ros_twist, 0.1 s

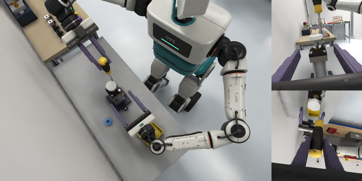R 436 -113 340, 8 77 -64, -99 11 0, 33. L 476 -17 171, -20 -98 0, -98 20 1, 90. Base. Camera 592 265 961, -23 -31 -92, -66 75 -9

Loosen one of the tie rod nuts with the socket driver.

right_twist: {linear: {x: -0.006, y: -0.005, z: 0.027}, angular: {x: -0.01, y: 0.01, z: -0.12}}
right_gripper: {position: 0.000}
left_twist: {linear: {x: 0.000, y: 0.000, z: 0.000}, angular: {x: 0.00, y: 0.00, z: 0.00}}
left_gripper: {position: 0.090}
cmd_vel: {linear: {x: 0.000, y: 0.000}, angular: {z: 0.00}}
